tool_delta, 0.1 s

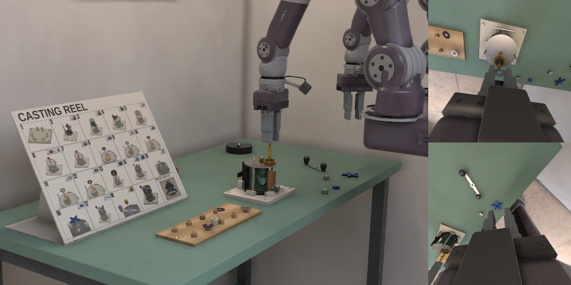R 414 327 1927, 0 100 -1, 98 0 19, 23. L 148 340 1659, 0 100 -1, 57 0 82, 23. Base. Camera 1348, 0 21 98, 100 -1 0

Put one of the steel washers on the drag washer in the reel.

R500500500 L501500513500500500496 B500500500
